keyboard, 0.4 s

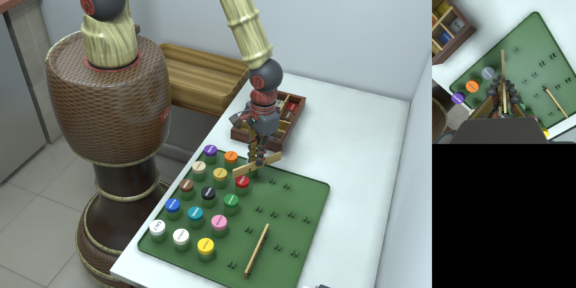R 123 842 886, 0 100 -1, 48 -1 -88, 5. Camera 1702, 0 66 75, 100 0 0

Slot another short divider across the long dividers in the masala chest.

> d22 w90 e15 x5
